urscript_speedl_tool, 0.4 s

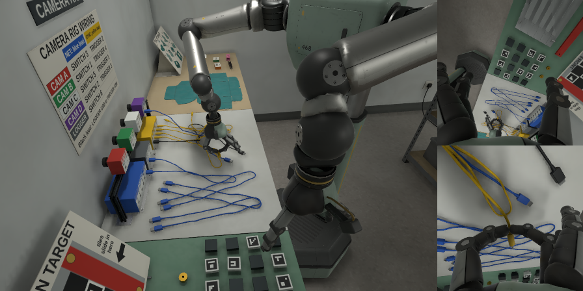R -37 717 860, 8 99 -8, 99 -7 10, 0, tips 0 -11 129, 23 89 139, 0 6 131, -23 90 139. L 136 457 300, -1 100 0, -92 -1 -40, 126, tips 0 76 145, 23 -102 129, 0 -74 147, -23 -102 129. Base. Camera 791, -3 62 78, 100 5 0

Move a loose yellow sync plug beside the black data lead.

speedl(in_tool([-0.015, 0.133, 0.083, -0.03, 0.03, -0.38]), a=5) # right
rq_move(255) # right
set_thumb([0.000, 0.000, 0.000]) # right
set_index([0.000, 0.000, 0.000]) # right
set_middle([0.000, 0.000, 0.000]) # right
set_ring([0.000, 0.000, 0.000]) # right
speedl(in_tool([0.000, 0.000, 0.000, 0.00, 0.00, 0.00]), a=5) # left
rq_move(0) # left
set_thumb([0.000, 0.000, 0.000]) # left
set_index([0.000, 0.000, 0.000]) # left
set_middle([0.000, 0.000, 0.000]) # left
set_ring([0.000, 0.000, 0.000]) # left
set_base([0.000, 0.000, 0.000])
